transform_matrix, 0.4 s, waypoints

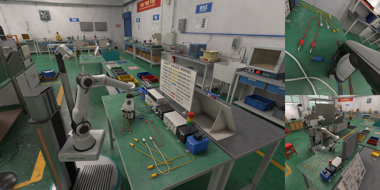R 455 158 819, 10 -2 -99, -17 -99 0, 9, tips 24 45 154, 25 89 156, 9 61 105, -14 57 94, -30 55 84. Base. Camera 493 -904 1554, 4 91 -42, 100 -4 0
matrix: 0.980 -0.172 0.104 0.455 -0.171 -0.985 -0.018 0.158 0.105 0.000 -0.994 0.819; gripper: 0.009; thumb: 0.024 0.045 0.154; index: 0.025 0.089 0.156; middle: 0.009 0.061 0.105; ring: -0.014 0.057 0.094; little: -0.030 0.055 0.084
base: 0.000 0.000 0.000

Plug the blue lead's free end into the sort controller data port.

matrix: 0.980 -0.171 0.105 0.455 -0.170 -0.985 -0.017 0.158 0.106 -0.001 -0.994 0.817; middle: 0.008 0.061 0.105
